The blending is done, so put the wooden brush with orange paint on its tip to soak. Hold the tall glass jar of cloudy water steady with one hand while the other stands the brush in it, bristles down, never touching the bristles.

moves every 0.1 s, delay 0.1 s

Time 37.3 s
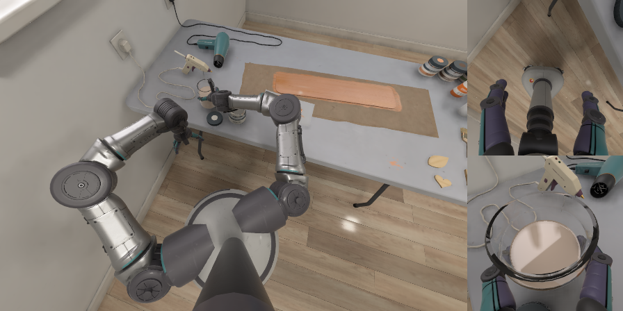C567 R472633378453553570583499555073t500457597i508542597m492542597e539594323 L462624311500600500589500546083t500550596i508451597m492451597e429577266

R499502498
hold
hold
R500500499500501500500t500528499i500479501m500479501
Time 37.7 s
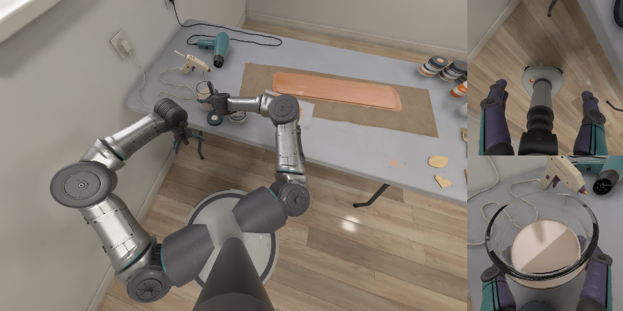C567 R471634377453553570583500555073t500457597i508542597m492542597e539594323 L462624311500600500589500546083t500550596i508451597m492451597e429577266

Rt500524501i500482502m500482502
R500500499500500500500t500513503i500490503m500490503
Rt500501502i500500502m500501502
Rt500495500i500505500m500504500
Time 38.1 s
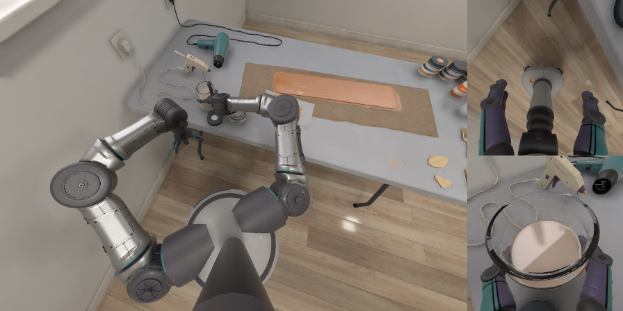C567 R471634377454553571584500555075t500457597i508544597m492543598e539594323 L462624311500600500589500546083t500550596i508451597m492451597e429577266

Ri500505499m500506499
Rt500495498
Rt500496499m500503499
Ri500501500
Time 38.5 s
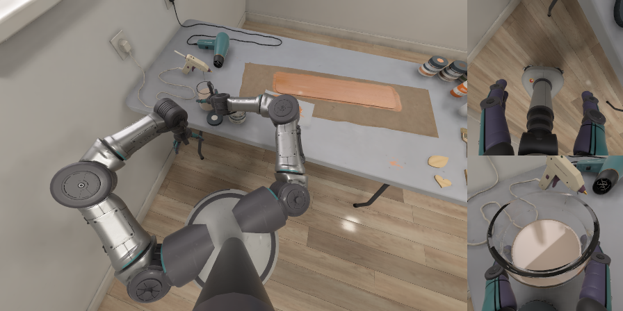C567 R471634377454553571583500555083t500453597i508549597m492548597e539594323 L462624311500600500589500546083t500550596i508451597m492451597e429577266

R501499499
R503496495 L500500501502501500500
R507491490 L501500504506503500500
R512484482 L501500507510505499500
